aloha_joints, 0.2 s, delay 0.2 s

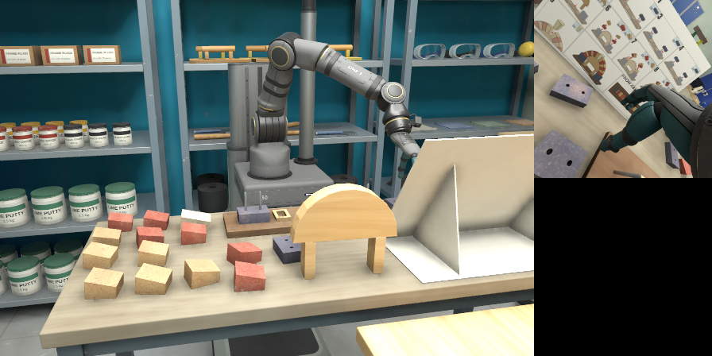R joints -1 23 49 103 -62 49 82, 456 277 109, 0 0 -100, 100 -1 0, 68, tips 12 -1 105, 18 79 106, 3 79 106. Torso joints 521. Base. Camera 1356 -249 423, -94 17 -30, 18 98 -1
[-0.017, 0.404, 0.855, 1.806, -1.080, 0.853, 1.433, 0.85, 0.012, -0.001, 0.105, 0.018, 0.079, 0.106, 0.003, 0.079, 0.106, 0.521, 0.000, 0.000, 0.000]

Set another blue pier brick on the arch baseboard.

[-0.417, 0.653, 0.819, 1.577, -1.233, 1.102, 1.684, 0.84, 0.012, -0.002, 0.105, 0.018, 0.079, 0.106, 0.003, 0.079, 0.106, 0.520, 0.000, 0.000, 0.000]
